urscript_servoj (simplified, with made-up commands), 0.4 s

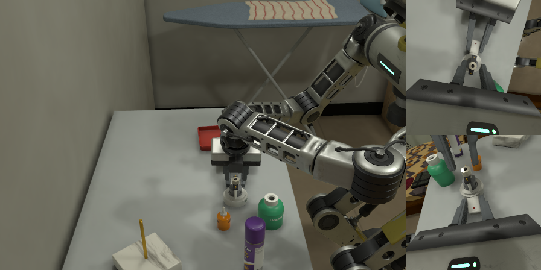R joints 31 7 -28 85 -112 68 -52, 498 56 19, 16 87 -47, 98 -18 0, 27. L joints 85 34 -84 81 101 -82 126, 506 108 83, -6 -33 -94, -98 18 0, 30. Torso joints 227. Base. Camera 662 963 769, -8 -83 -55, -99 11 -3
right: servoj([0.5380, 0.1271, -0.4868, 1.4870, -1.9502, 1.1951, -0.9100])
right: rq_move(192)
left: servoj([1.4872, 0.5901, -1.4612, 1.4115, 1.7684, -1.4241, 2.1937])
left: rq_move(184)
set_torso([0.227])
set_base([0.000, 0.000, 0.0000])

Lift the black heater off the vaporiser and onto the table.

right: servoj([0.5371, 0.1273, -0.4860, 1.4873, -1.9483, 1.1939, -0.9121])
right: rq_move(213)
left: servoj([1.4651, 0.5894, -1.4663, 1.4086, 1.7539, -1.4042, 2.1865])
set_base([0.000, 0.000, 0.0003])
